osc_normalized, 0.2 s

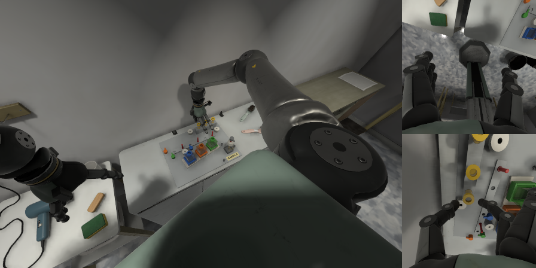R 596 -421 111, 0 0 -100, -100 -3 0, 35, tips 0 -28 145, 23 102 129, 0 25 147, -23 102 129. L 391 124 381, 0 0 -100, 0 -100 0, 126, tips 0 76 145, 23 -74 147, 0 -74 147, -23 -74 147. Base. Head -39 53. Camera 113 -48 801, 46 -38 -80, -63 -78 0

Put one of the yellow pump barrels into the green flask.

[0.001, -0.004, -0.060, 0.000, 0.000, 0.000, 0.44, 0.000, 0.000, 0.000, 0.000, 0.000, 0.000, 0.000, -0.007, 0.000, 0.000, 0.000, 0.000, 0.000, 0.000, 0.000, 0.000, 0.000, 0.000, -1.00, 0.000, 0.000, 0.000, 0.000, 0.000, 0.000, 0.000, 0.000, 0.000, 0.000, 0.000, 0.000, 0.000, 0.000, 0.000, 0.000, 0.000]
